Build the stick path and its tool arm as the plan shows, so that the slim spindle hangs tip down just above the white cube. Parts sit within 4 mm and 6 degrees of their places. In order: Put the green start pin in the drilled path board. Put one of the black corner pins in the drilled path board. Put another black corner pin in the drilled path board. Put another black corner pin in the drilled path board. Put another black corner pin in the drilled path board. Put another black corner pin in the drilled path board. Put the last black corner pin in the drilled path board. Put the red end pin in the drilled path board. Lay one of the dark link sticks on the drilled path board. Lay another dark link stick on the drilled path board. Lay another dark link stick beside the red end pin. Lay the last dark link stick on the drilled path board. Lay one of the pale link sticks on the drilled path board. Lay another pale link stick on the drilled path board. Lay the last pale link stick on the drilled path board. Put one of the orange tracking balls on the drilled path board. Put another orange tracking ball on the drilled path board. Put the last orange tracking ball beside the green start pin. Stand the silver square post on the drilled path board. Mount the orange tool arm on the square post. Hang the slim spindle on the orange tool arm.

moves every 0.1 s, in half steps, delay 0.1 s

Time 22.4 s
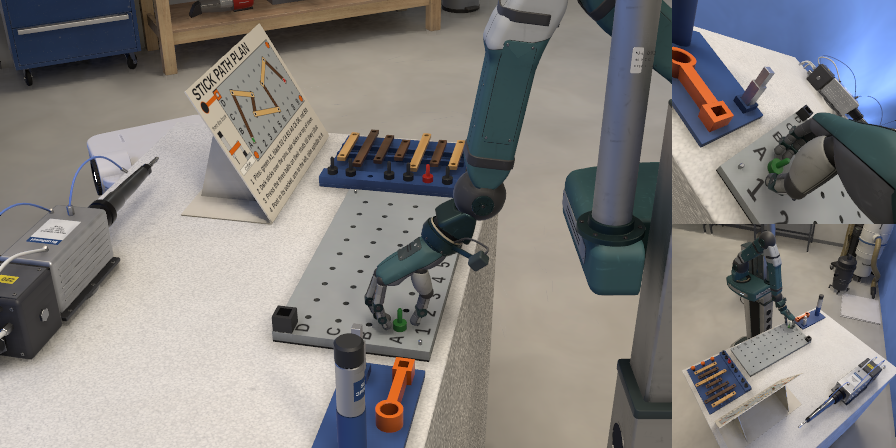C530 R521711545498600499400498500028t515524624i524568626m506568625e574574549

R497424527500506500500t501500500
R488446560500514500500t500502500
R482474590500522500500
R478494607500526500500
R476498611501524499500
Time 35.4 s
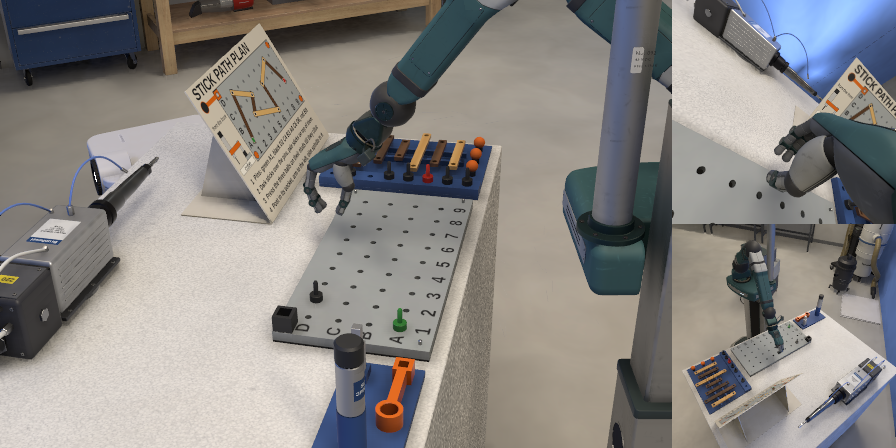C530 R494697612499600499411499545023t515528624i524566625m506567625e576580579

R519500621501518499500
R518498620501518501500
R519498618501518501500
R519498618501516499500
R518500620501514499500
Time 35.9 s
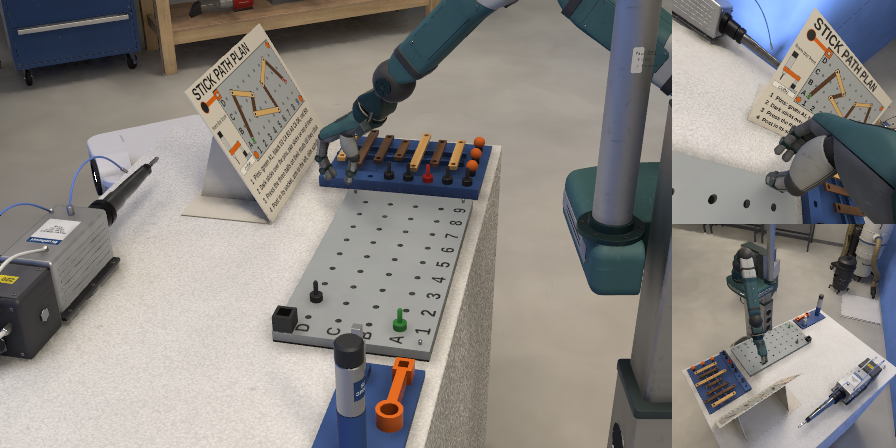C530 R498697643499600499420499559026t515526625i524567625m506567625e578587592

R518500617501514499500
R517500608501514501500
R517502597501512501500
R513510572501508501500
R506518544500504500500
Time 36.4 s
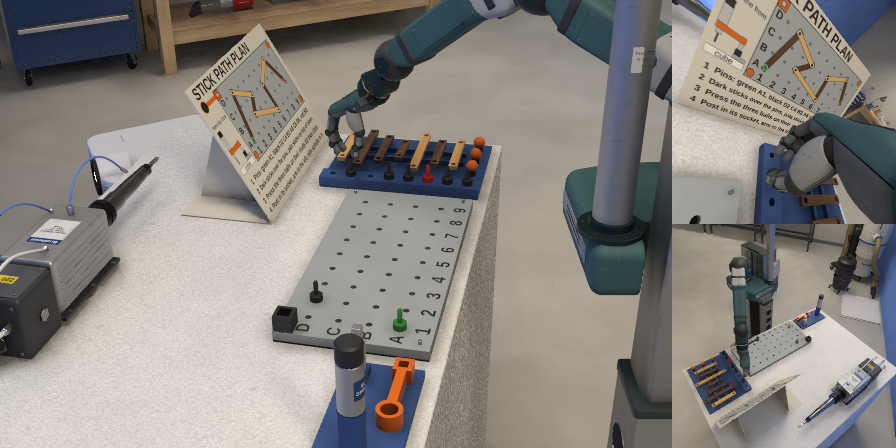C530 R502697672500600500428500570026t515526625i524567625m506567625e580600604

R504520520
R503518506
R501512501501500501500
R501508501
hold
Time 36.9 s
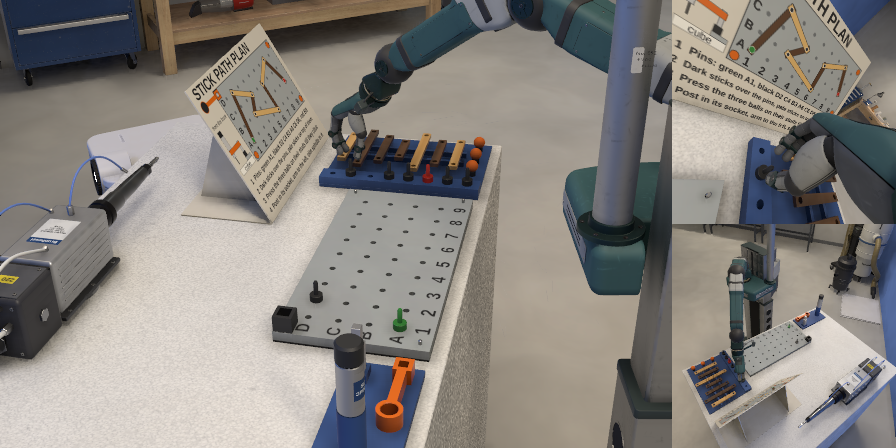C530 R503702680500600500430500572026t515526625i524567625m506567625e579606607

hold
hold
R500512497
R500524497
R499532499
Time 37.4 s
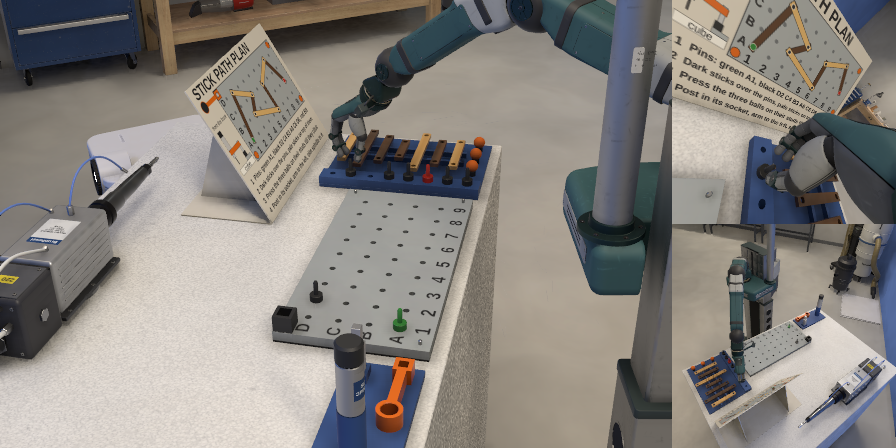C530 R503703680500600500430500572026t515526625i524567625m506567625e579606607

R500530500
R500528500
R500522500
R500514500
R500506500
